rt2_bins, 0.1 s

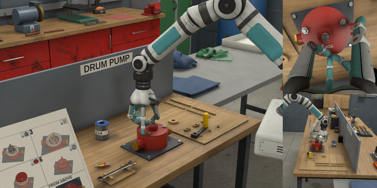R 633 15 919, -4 8 -100, 99 10 -3, 8, tips 0 -12 133, 96 -31 142, 8 10 133, -7 10 133, -94 -31 143. Base. Camera -1 1384 1613, 40 -85 -35, -91 -42 -1

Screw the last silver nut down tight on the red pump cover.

0 128 128 128 128 127 146 240 128 126 129 128 128 128 129 129 129 128 129 129 128 128 128 128 128 128
